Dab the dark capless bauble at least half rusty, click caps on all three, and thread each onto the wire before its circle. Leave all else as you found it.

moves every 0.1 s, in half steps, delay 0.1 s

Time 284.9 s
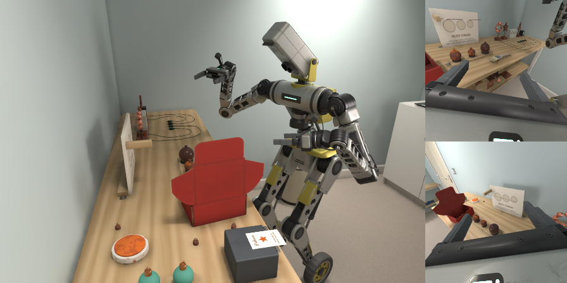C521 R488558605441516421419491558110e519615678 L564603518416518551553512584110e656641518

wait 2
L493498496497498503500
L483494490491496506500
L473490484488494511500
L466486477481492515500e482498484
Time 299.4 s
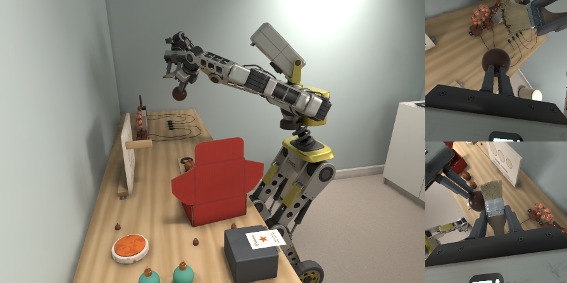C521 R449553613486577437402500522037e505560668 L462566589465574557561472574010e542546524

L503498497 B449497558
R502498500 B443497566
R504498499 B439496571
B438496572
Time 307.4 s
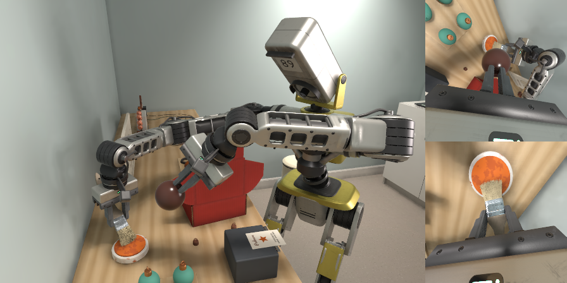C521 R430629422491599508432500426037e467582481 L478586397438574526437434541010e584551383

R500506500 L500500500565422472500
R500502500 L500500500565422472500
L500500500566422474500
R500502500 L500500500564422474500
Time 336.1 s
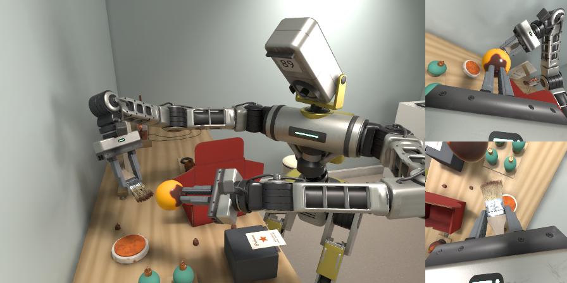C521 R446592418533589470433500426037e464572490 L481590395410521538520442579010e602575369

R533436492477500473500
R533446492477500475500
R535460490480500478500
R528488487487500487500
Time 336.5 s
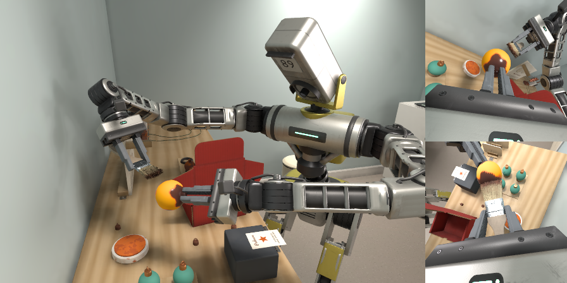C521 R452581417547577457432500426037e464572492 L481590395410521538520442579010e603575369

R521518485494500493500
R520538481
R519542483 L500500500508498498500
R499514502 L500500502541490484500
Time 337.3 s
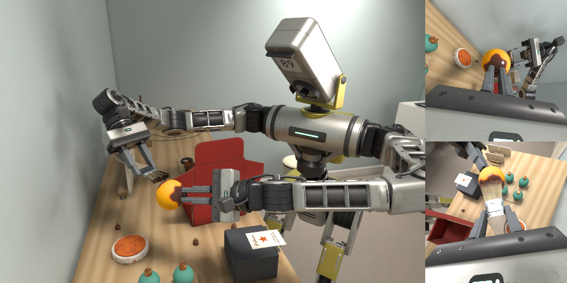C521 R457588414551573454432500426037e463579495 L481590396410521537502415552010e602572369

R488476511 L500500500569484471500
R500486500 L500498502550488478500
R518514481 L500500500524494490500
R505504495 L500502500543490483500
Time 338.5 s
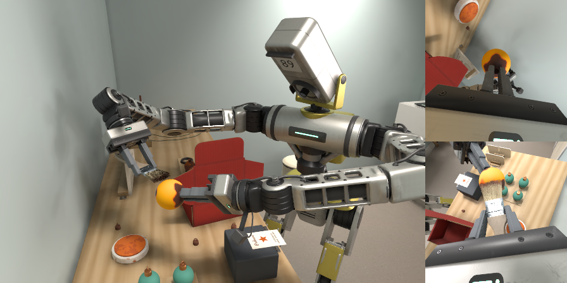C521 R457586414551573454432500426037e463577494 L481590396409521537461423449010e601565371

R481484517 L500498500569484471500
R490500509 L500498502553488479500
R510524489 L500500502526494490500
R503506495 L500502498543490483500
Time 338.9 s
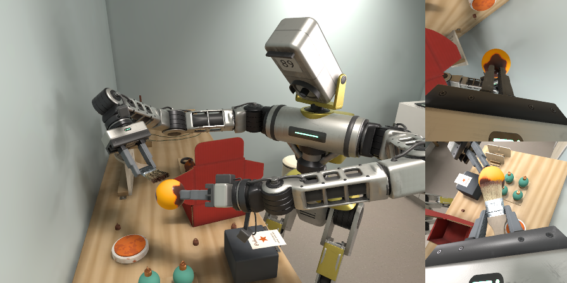C521 R456587414551573454432500426037e463577494 L481590396410521537457454422010e601563371

R488476511 L500498500568484473500
R502488500 L500498500551488480500
R520514481e500506502 L500500500526494490500
R505506495e499496504 L500502498543490481500e502500500
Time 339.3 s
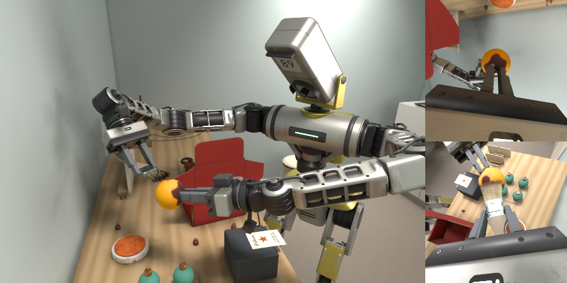C521 R457586414551573454432500426037e463577494 L481590396409521537461491409010e601560372

R481484517 L500500500569486471500e492474510
R490500509 L500498500553488479500
R508528492
R497518503 L500502500
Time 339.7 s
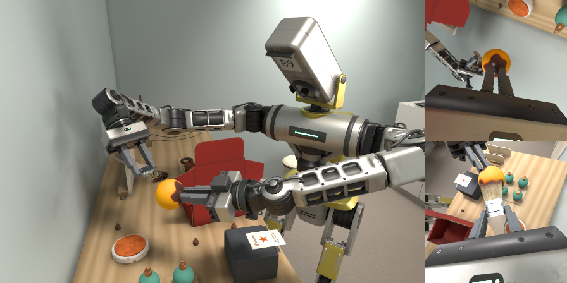C521 R456587414551573454432500426037e463576495 L481590396409521537470529409010e600557373

R472490527
R461482536
R468488528
R478494520
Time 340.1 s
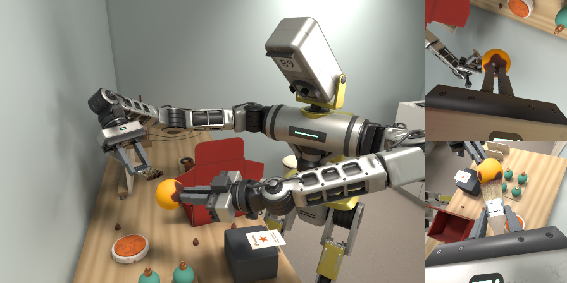C521 R451586419551573454432500426037e463576496 L481590396409521537469529409010e600557373

R485496516
hold
hold
R500500500
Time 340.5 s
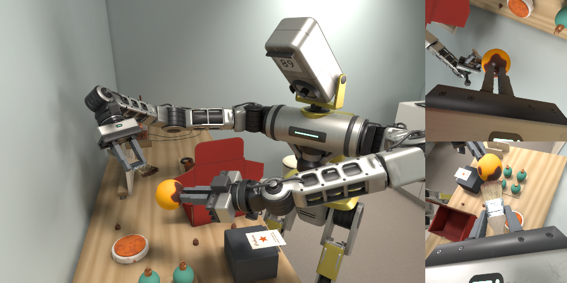C521 R448585422551573454433500426037e463575497 L481590396409521537469529409010e600557373

hold
L500500500494502501500
L500500500461510516500
L500500500423518531500
L500500500408520538500
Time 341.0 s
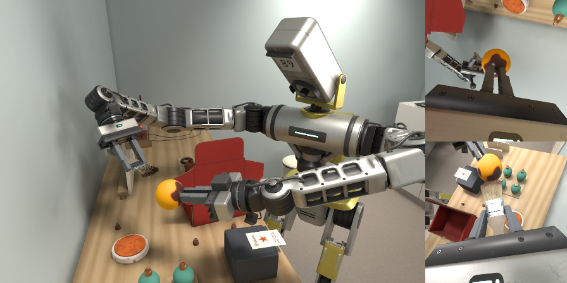C521 R448585422551573454433500426037e463575497 L481590396410521537463507407010e600558373

L500500500405522539500
L500500500405522539500
L500500500405522539500
L500500500405522539500
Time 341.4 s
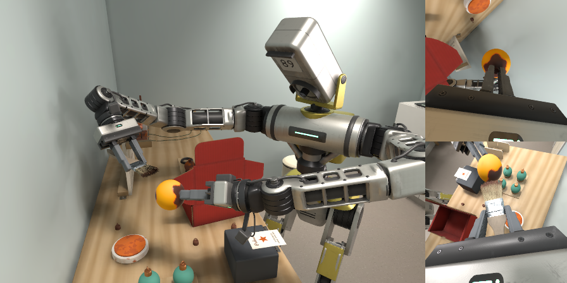C521 R448585422551573454432500426037e463575497 L481590396410521537460428443010e601564371

L500500500405522539500
L500500500405522539500
L500500500405522539500
L502500500405522539500
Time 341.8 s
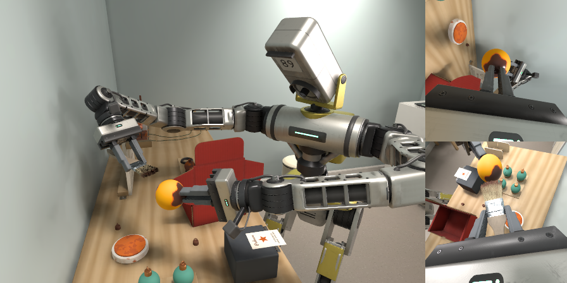C521 R448585422551573454432500426037e463575497 L481590396410521537479402504010e602568370

L502500500412522538500
L500500500446514523500
L498500500481504509500
L499498502496500501500
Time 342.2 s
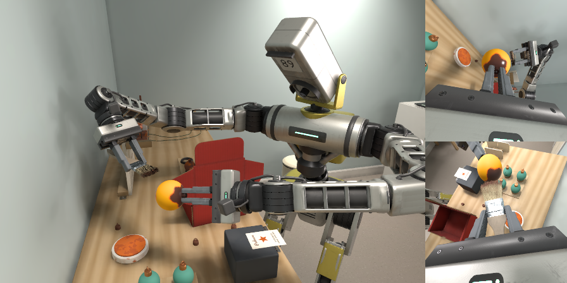C521 R448585422551573454432500426037e463575497 L481590395410521537503415553010e603572369

L500500502
hold
hold
hold
R496508499503500505500 L500502500503500505500
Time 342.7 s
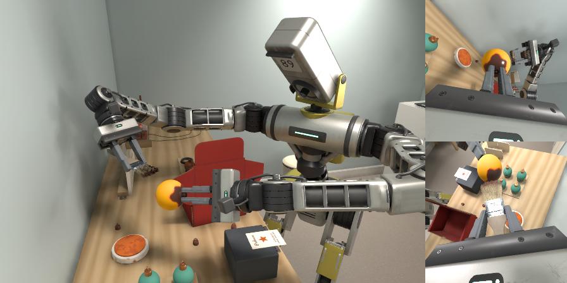C521 R448585422551573454432500426037e463575497 L481590396410521537503416554010e602572369

R492518500509500510500 L500504500504500509500
R485530499514500515500 L500506500506500515500
R481540498517500521500 L500506500507500519500
R477548499522500523500 L501506498508500517500
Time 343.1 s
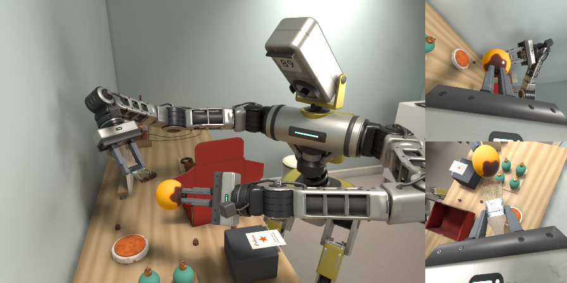C521 R446589422546579458432500426037e463575496 L481591396408514538508415552010e603579369

R475550500523500525500 L501504498499500515500
R475548500523500527500 L502502500464502523500
R475548500525500527500 L500500500430504533500
R475548500525500527500 L500500500414504537500
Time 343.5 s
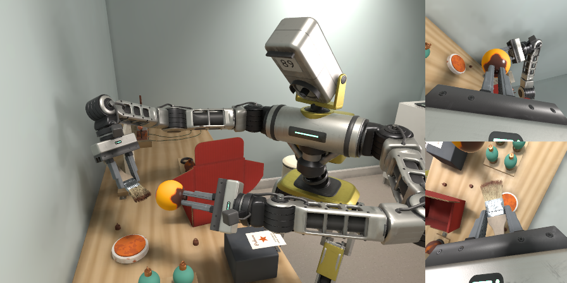C521 R441600422529592473433500426037e464574492 L481592396408504538521421558010e604591370

R475548500523500527500 L500500500412502536500
R473548500523500527500 L500500502410504536500
R473546500523500525500 L500500502410504536500
R475546500523500525500 L498502500412504538500e498520507
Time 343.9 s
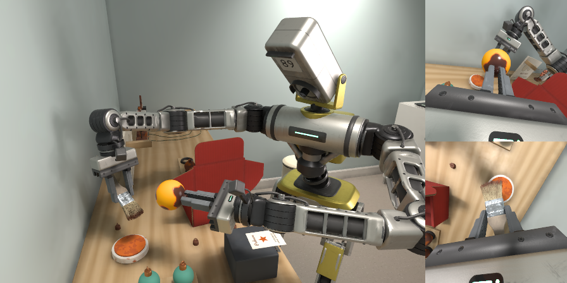C521 R435610422510599490433500426037e465574487 L481592396408504538537482591010e604596371

R477548499523500525500 L498500500410504538500
R482558500517500519500 L500498500410504538500
R490564500509500510500 L502500500410504536500
R496556501 L500500500410502538500
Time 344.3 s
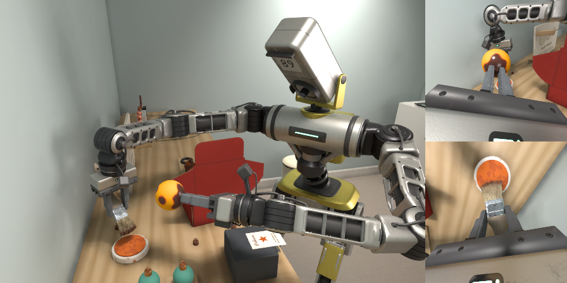C521 R431621421493600506433500426037e467577482 L481592395408503538534552578010e603601373

R500538500 L498498500418502534500
R500520500500500500500 L500500500449502520500
L500500500481502509500
hold
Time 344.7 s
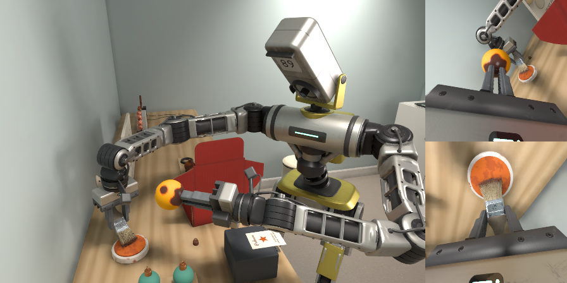C521 R430630422491599508433500426037e467581482 L481592395408504538518591536010e602606375

R502502500
R502504500
hold
hold
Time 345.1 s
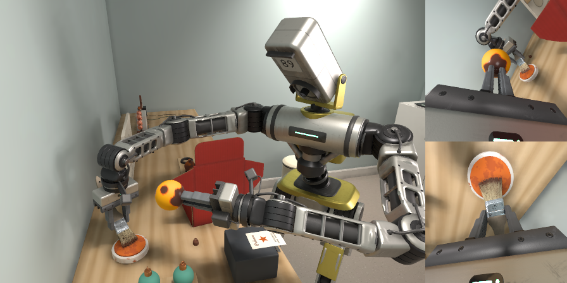C521 R430631422491599508433500426037e467581482 L481592396408503538518592535010e602606375

R500502500
hold
hold
R500502500
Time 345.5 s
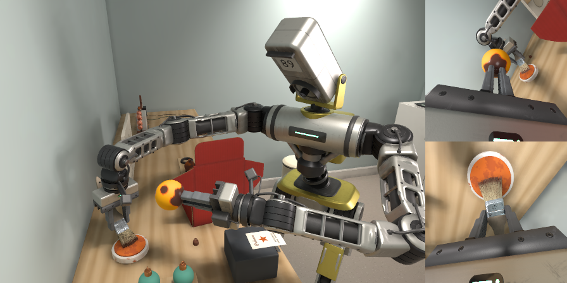C521 R430631422491599508433500426037e467581482 L481592396408503538518592535010e602606375

R500504500
hold
hold
hold
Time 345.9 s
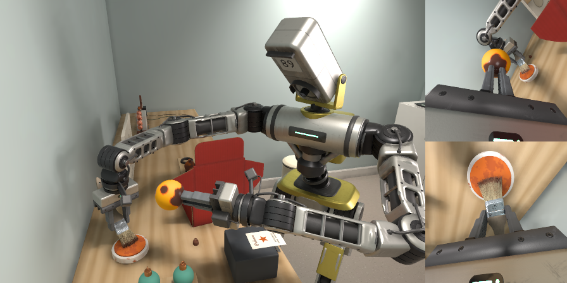C521 R430631422491599508433500426037e467581482 L481592396408503538518592535010e602606375

R500484500
R500466500
R504444499497500495500
R512432497491500490500
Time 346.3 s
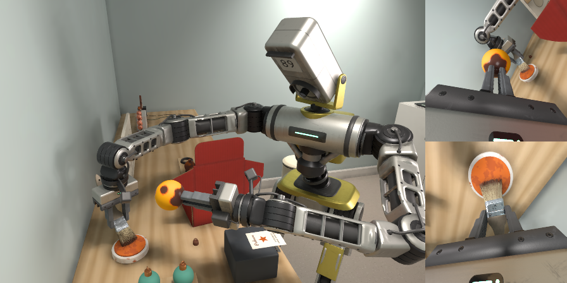C521 R430628422491599508433500426037e466580482 L481592396408503538518592535010e602606375

R519434495484500483500
R526444496478500477500
R528450495477500473500 L500500500
R529450493477500475500
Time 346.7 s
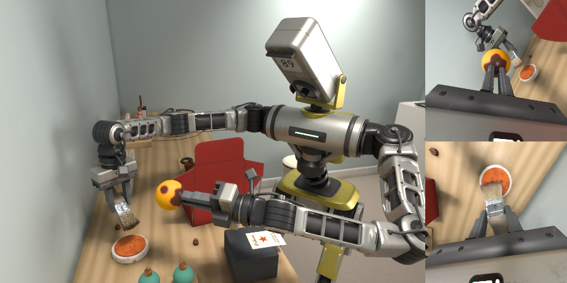C521 R435613421506600494433500426037e465575486 L481592396408503538518592535010e602606375

R529450493477500475500
R527450493477500473500
R526450496477500473500
R528450495475500475500
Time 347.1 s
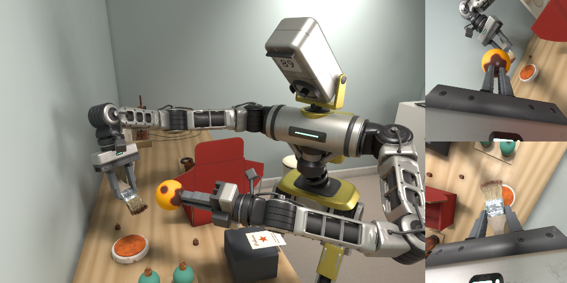C521 R440603419523595479433500426037e465574489 L481592396408503538518592535010e602606375

R529450493475500475500
R529448493477500473500
R527448493477500473500
R528450495477500475500
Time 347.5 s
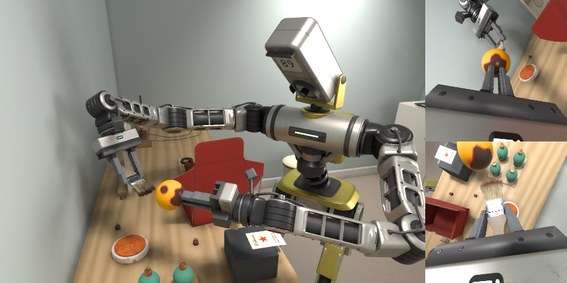C521 R446592418541584463433500426037e464574492 L481592396408503538518592535010e602606375

R527456493478500477500
R528468489480500478500
R525492486488500486500
R523518484495500495500
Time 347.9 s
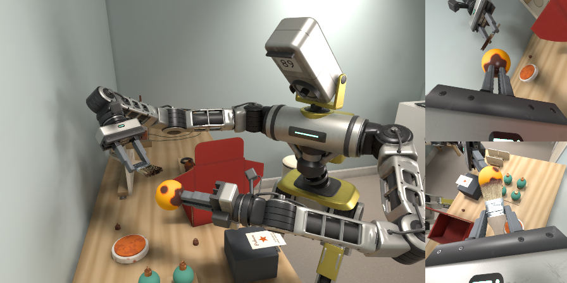C521 R452583417554568450433500426037e463577495 L481592396408503538518592535010e602606375

R524536480
R520540481 L500500500505498497500
R499516502 L500500500541498482500
R480490521 L500500500571498471500
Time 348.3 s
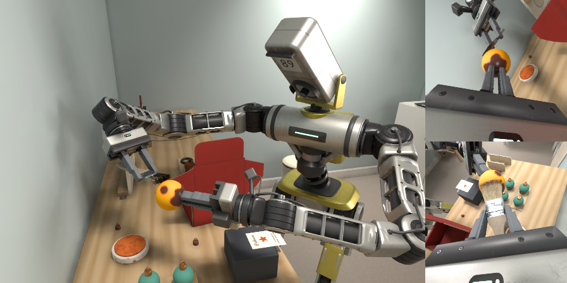C521 R457589413556565449433500426037e463582497 L481592396408504538520589540010e603605374

R492502510500500500500 L500500500555498479500
R512524489 L500500500526498490500
R503508495 L500500500543498481500
R487478513 L500498500571498471500
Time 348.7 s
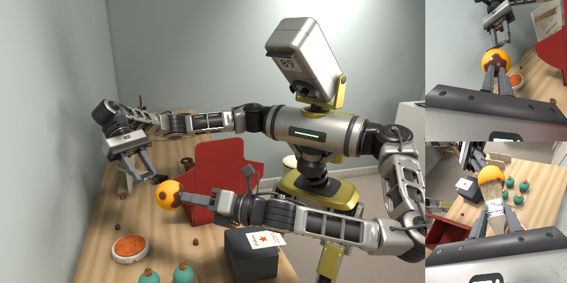C521 R457591414556565449433500426037e463582497 L481592395408504538531564570010e603602373

R500488502 L500498500555498479500
R521512483 L500502500526498490500
R507504494 L500500500543498481500
R481486517 L500498500571498471500
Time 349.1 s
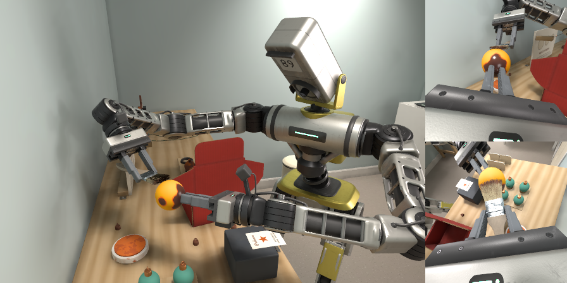C521 R458590413556565449433500426037e463582497 L481592395407504538537529588010e604599372

R490500511 L500500500553498479500
R512524489 L500502500526498490500
R505508497 L500500500545498481500
R489478513 L500498502571498471500
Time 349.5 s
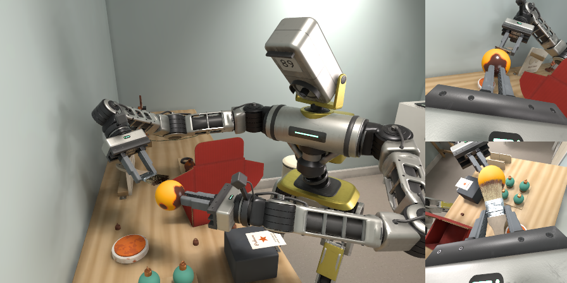C521 R456590414556565449433500426037e463582497 L481592395407504538538494593010e604598372

R499486502 L500498500553498479500
R520510481 L500502500526498490500
R507506494 L500502498543498481500
R482486519 L500498500569498471500
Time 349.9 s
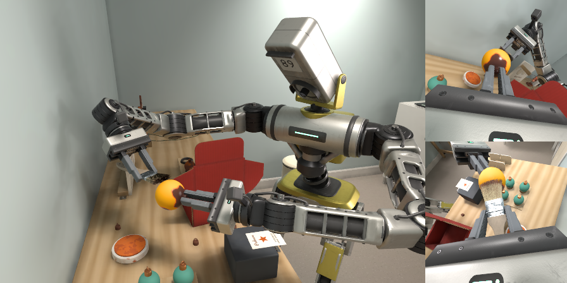C521 R458590413556565449433500426037e463582497 L481592395407504538531452582010e604594371

R490500511 L500498500553498479500
R512524489 L500502500526498490500
R503506495 L500502500545498481500
R487476513 L500498502571498471500
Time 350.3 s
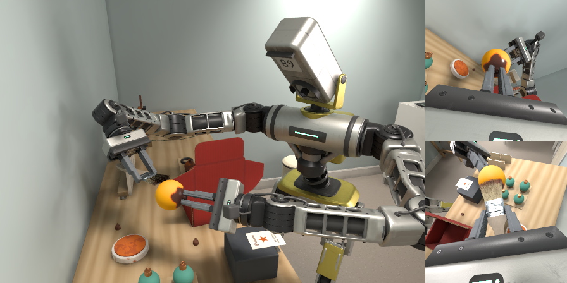C521 R457590414556565449433500426037e463583498 L481592395407504538522424562010e604592370

R500486502 L500498500553498479500
R520512481 L500500498526498490500
R507506494 L500502498545498481500
R482484519 L500500502571498471500
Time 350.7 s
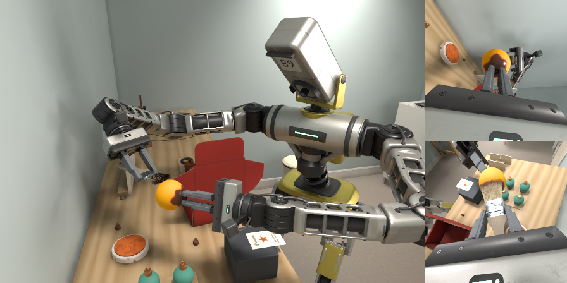C521 R457589414556565449432500426037e463582497 L481592395407504538508405529010e604590370

R490500511 L500498502553498479500
R512526489
R498520500
R470494528
